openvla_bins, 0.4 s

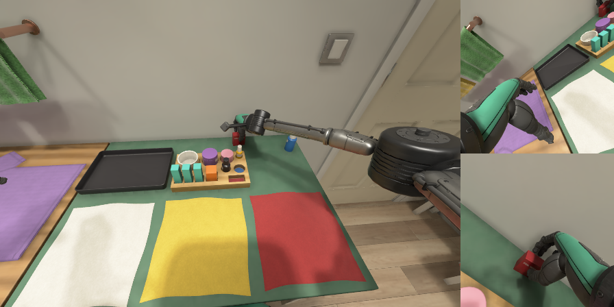R 39 -84 727, -8 50 86, -19 -86 48, 37, tips 16 21 125, 24 73 126, 6 73 126, -10 40 66, -22 39 60. L -457 92 288, -2 72 69, 9 69 -72, 96, tips 15 12 123, 21 -106 124, 4 -106 125, -13 -107 122, -28 -104 102. Base. Head -5 36. Camera 1282, 1 -72 -70

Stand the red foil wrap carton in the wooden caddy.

128 128 128 128 128 128 66 127 133 128 128 123 128 128 123 128 128 128 128 128 128 128 128 128 128 128 128 128 255 128 128 128 128 128 128 128 128 128 128 128 128 128 128 128 128 128 128 128 128
